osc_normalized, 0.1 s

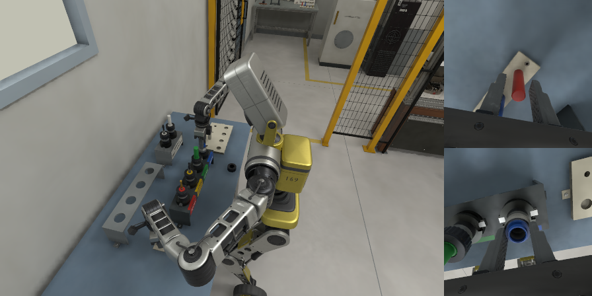R 353 -155 179, 0 0 -100, -2 -100 0, 32. L 401 314 47, 0 0 -100, 39 -92 0, 34. Base. Camera 84 749 980, 14 -74 -66, -98 -21 3

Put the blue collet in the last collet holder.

[0.000, 0.000, -0.003, 0.000, 0.000, 0.000, 0.19, 0.000, 0.000, 0.000, 0.000, 0.000, 0.000, 0.87, 0.000, 0.000, 0.000]
